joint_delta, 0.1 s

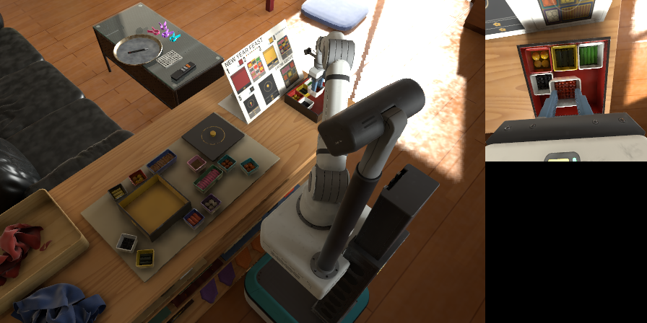R joints 51 51 77 0 51 -51, 473 -503 101, 1 0 -100, 1 -100 0, 34. Torso joints 494. Base. Camera -212 643 1308, 42 -41 -81, -70 -71 0

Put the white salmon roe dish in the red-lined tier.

R500503500500497500504 B500500500
